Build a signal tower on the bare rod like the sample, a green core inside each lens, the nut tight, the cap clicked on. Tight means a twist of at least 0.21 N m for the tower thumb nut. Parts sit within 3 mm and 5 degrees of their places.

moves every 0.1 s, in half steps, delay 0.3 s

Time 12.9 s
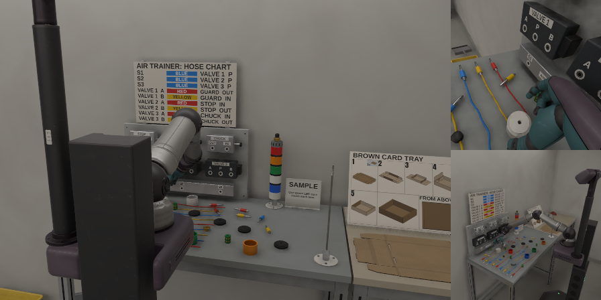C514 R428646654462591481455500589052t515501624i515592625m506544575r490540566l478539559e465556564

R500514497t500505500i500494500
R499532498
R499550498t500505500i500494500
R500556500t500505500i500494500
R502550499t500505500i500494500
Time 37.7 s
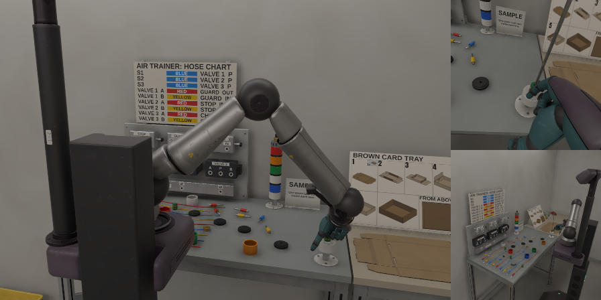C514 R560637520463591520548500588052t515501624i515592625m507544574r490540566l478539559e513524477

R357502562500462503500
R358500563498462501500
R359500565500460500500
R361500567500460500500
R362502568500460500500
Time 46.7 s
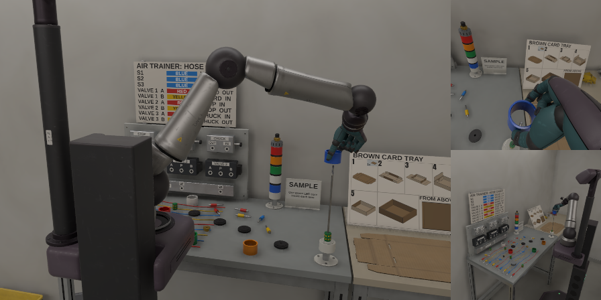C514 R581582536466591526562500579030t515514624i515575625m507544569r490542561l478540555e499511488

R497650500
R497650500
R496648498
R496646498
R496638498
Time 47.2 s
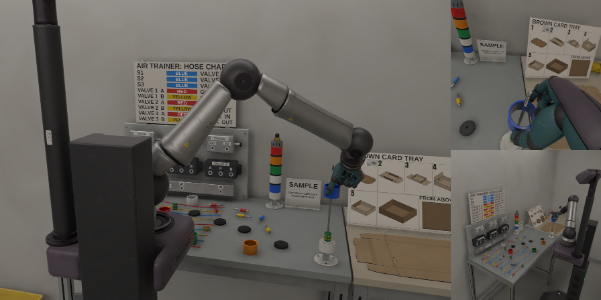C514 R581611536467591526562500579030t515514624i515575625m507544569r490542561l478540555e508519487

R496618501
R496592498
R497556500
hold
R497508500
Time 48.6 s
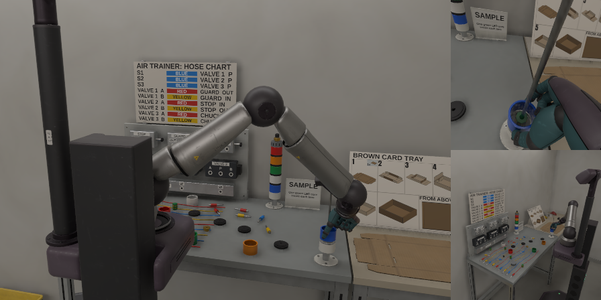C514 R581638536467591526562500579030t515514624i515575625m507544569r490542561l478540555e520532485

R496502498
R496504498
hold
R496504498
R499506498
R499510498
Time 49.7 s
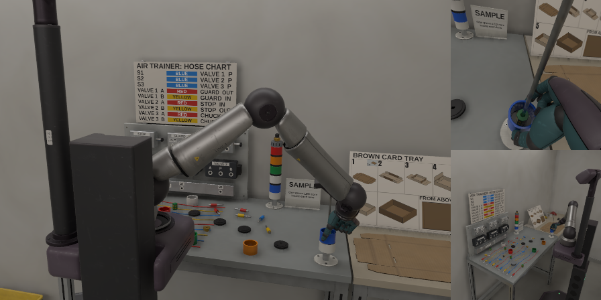C514 R580640536467591526562500579030t515514624i515575625m507544569r490542561l478540555e520534485

hold
hold
R497500500
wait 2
R497500500500496500500t501502500i500498500
R497500500500492500500t500500501i500500501
R497500500500490500500t500498500i500502500
R500498497500492500500t499496500i500504500
R512486486500494500500t500490499i500512499m500500501r500500501l500500501
R526472471t500488500i500516500m500500503r500500502l500500502
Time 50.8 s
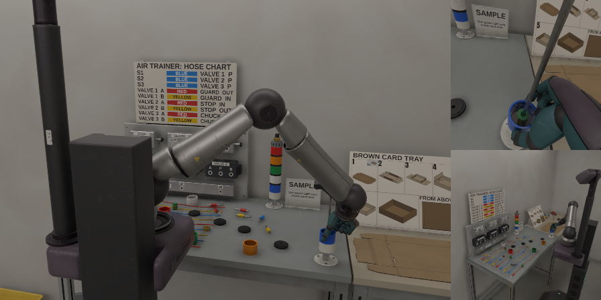C514 R580640536466591525560500580031t515514625i515576626m507544569r490542561l478540555e521534485

R526458447i500512500m500500504l501500503
R514448428t500496500m500500504r500500502l501499503
R479446416r499500502l500500502e471458467
R442452414l500500502e456442463
R407470437r500500502e448434469
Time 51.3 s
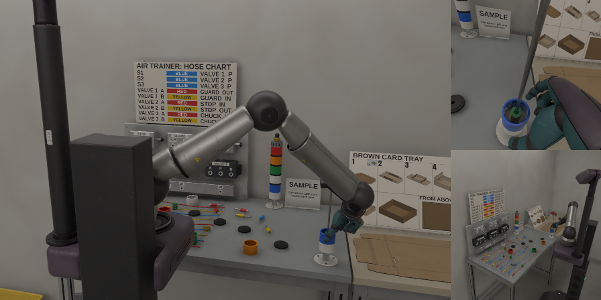C514 R584636529465591524557500582052t515501624i515592626m507544573r490542563l479539558e521534483

R386488466e445436476
R377510508501498502500r500499501e453446490
R379526544r500499501e464462504
R392540579501496502500
R409550603500496500500
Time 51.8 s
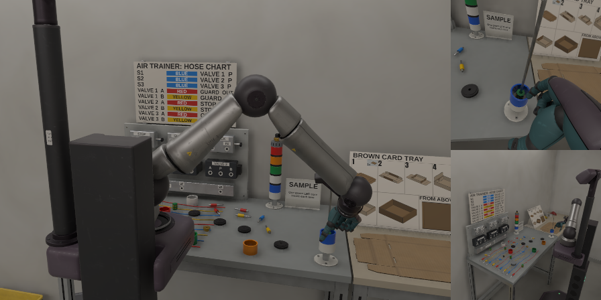C514 R570630518466591524558500582051t515502624i515592626m507544574r490541565l479539560e511522477

R430554618500494500500
R447556628
R461556630500494500500
R471554627
R482544607
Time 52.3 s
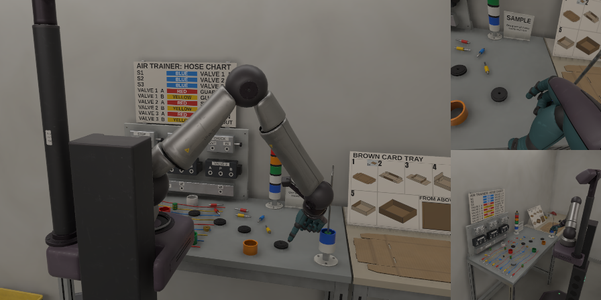C514 R551640538464590524555500584051t515502624i515592626m507544574r490540566l479539560e511522482

R487534584
R493520552
R494510526
hold
hold
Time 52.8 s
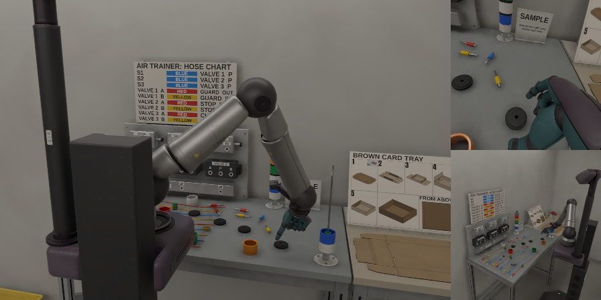C514 R547648557464590523553500585051t515502624i515592626m507544574r490540566l479539560e517529491

hold
hold
R499514498t501506500i500496500
R500532497
R500546497t500506500
R500552497t500505500i500496500
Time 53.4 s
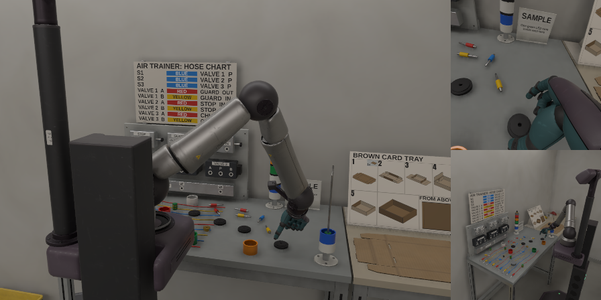C514 R547649559464590523554500584051t515502624i515592626m507544574r490540566l479539560e517530491

R499546498t500505500i500496500
R499538498t500505500
Rt500504500i500496500
Rt500503500i500496500
Rt500503500i500496500
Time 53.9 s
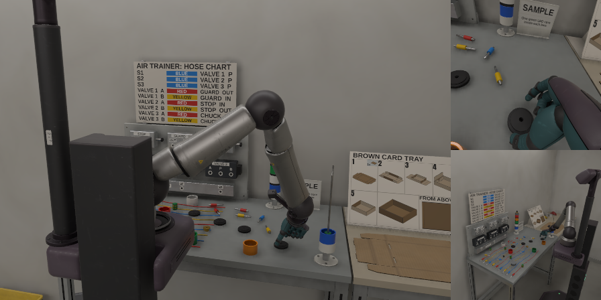C514 R547658559464590523553500584038t515511624i515585626m507544574r490540566l479539560e522537490

R496500498t500503500i500496500
Rt500503500i500495500
Rt500504500i500495500
Rt500499500i500495500
Rt500499500i500499500
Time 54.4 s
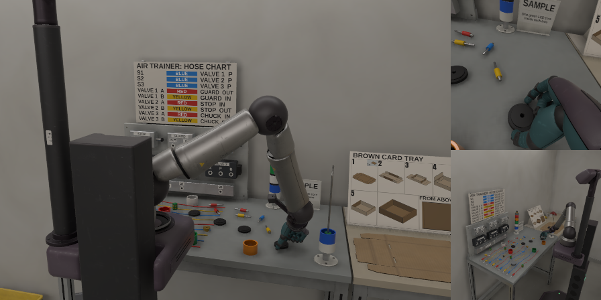C514 R547660559464590523554500584032t515515624i515580626m507544574r490540566l479539560e523539490

Rt500504500i500495499r500500499l500500499
Rt501511499i501492499m500500497r500500497l500500497
R499496498i501490498l501500497
R499476498t501508499i501493499m500500497r500500497
R499452498t500507499m500500497r500500497l501501498
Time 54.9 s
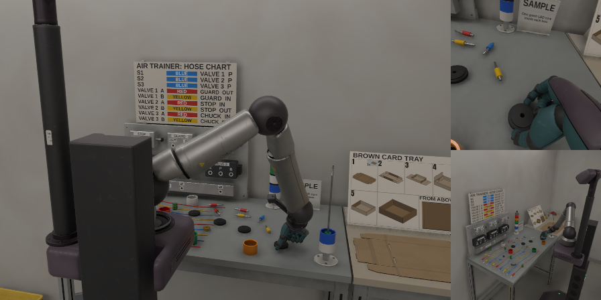C514 R547660559464590523554500584029t515516624i515575625m507544574r490540565l478539559e523539490

R500416497t500506499i500494499m500500497l500500498
R502388496500502500500m500500497r500500497l500500498e435412515
R504366492500504500500t500505500i500495500m500500497r500501498l500501498
R505356489500506500500
R508352487500508500500m499500500l500501500
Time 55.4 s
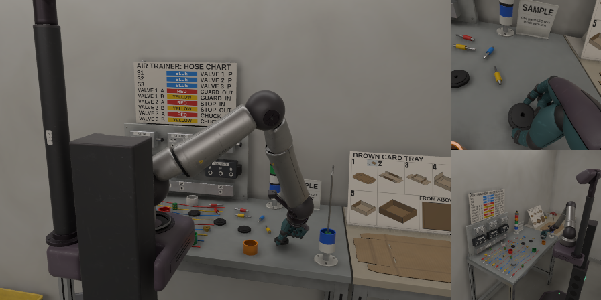C514 R548650559464590523554500584028t515517624i515575625m507544568r490540561l479540555e518530491

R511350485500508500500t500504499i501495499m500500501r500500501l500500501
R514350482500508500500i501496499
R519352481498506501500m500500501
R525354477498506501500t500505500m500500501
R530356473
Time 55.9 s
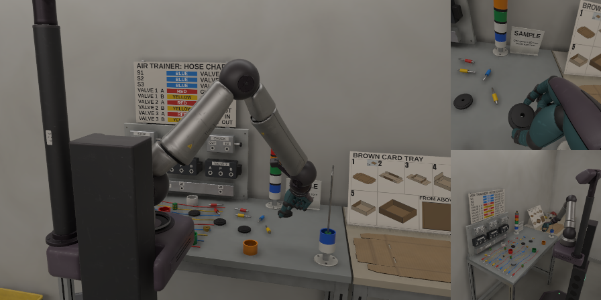C514 R550621557466591525558499581029t515516624i515575625m506544567r490541560l478541555e500512491

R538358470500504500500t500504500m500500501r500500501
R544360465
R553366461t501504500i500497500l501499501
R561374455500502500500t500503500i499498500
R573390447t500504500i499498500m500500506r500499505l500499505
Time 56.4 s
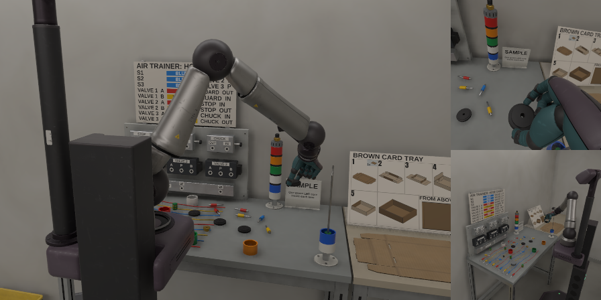C514 R556596552467591526561500580025t515519624i516573625m506544568r490541561l478541555e487504490

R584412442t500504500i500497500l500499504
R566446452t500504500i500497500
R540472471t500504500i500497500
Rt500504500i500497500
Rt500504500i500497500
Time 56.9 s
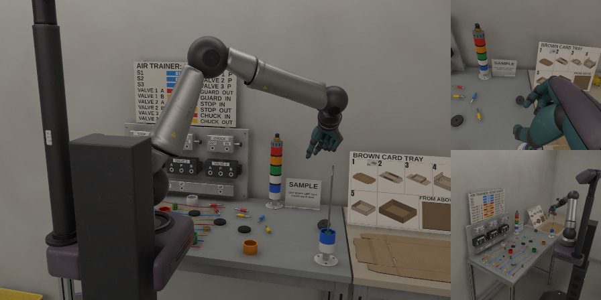C514 R569573543467591526562500579018t515524624i515569625m506544574r491540566l479539559e489505488

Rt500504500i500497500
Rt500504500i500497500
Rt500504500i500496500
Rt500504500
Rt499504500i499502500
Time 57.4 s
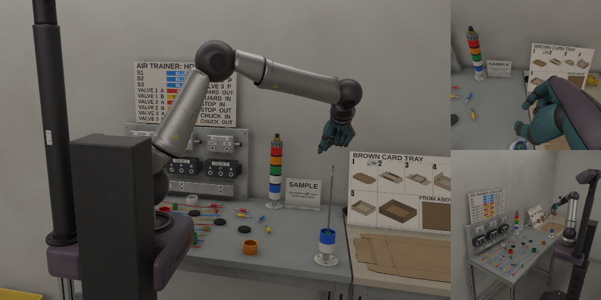C514 R573571541467591526561500579010t515529624i515565625m506544575r490540566l479539559e491506488

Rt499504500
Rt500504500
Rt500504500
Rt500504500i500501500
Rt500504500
